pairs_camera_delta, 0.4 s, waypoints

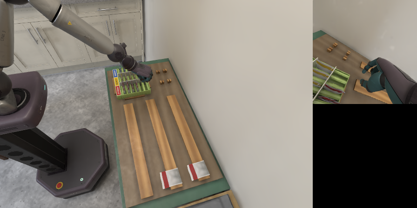R -63 -131 865, 0 55 84, 99 -12 8, 5, tips 15 38 124, 21 71 125, 6 45 63, -10 43 56, -21 42 51. Base. Camera 808, 3 -57 -82

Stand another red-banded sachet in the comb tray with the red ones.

position x=+24 y=+139 z=-86 rotation rx=+2.1 ry=+8.8 rz=-7.3 thumb thumb_x=+0 thumb_y=+1 thumb_z=+0 index index_x=+0 index_y=+0 index_z=+0 middle middle_x=+0 middle_y=+0 middle_z=+1 ring ring_x=+0 ring_y=+0 ring_z=+0 little little_x=+0 little_y=+0 little_z=+0 | base forward=+0 left=+0 turn_left=+0.0
